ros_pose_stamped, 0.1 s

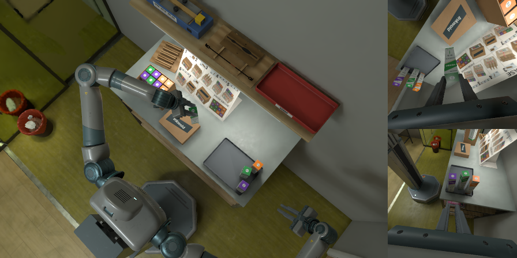R 524 -508 263, -2 57 -82, 100 4 0, 16. L 596 133 339, 40 -30 -86, 60 80 0, 40. Base. Camera 275 -261 1723, 17 22 -96, 68 -74 -5
right_pose: {position: {x: 0.5245, y: -0.5080, z: 0.2627}, orientation: {x: -0.660, y: -0.688, z: -0.210, w: 0.217}}
right_gripper: {position: 0.0158}
left_pose: {position: {x: 0.5960, y: 0.1330, z: 0.3394}, orientation: {x: 0.305, y: 0.916, z: -0.081, w: 0.248}}
left_gripper: {position: 0.0398}
base: {forward: 0.0000, left: 0.0000, turn_left: 0.000}

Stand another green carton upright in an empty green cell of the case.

right_pose: {position: {x: 0.5245, y: -0.5082, z: 0.2626}, orientation: {x: -0.660, y: -0.688, z: -0.209, w: 0.216}}
left_pose: {position: {x: 0.5899, y: 0.1949, z: 0.3591}, orientation: {x: 0.248, y: 0.933, z: -0.066, w: 0.252}}
left_gripper: {position: 0.0369}
base: {forward: 0.0001, left: 0.0002, turn_left: 0.000}
